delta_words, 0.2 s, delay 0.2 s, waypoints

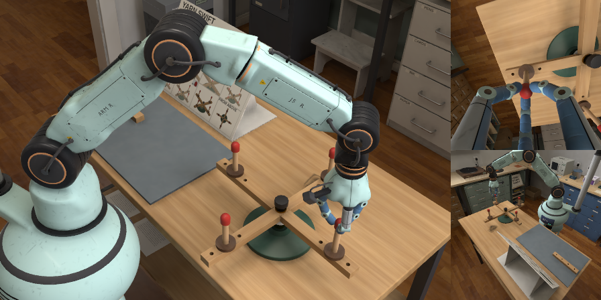R 234 851 752, 0 100 0, 6 0 100, 16, tips 0 -16 146, 14 8 146, -15 8 146. Base. Camera 1039, 0 65 76, 100 1 0

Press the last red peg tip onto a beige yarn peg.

R right 3 down 10 near 3 tipaway 3 tipleft 2 close 14t500514493i481489488m519490489 B500500500
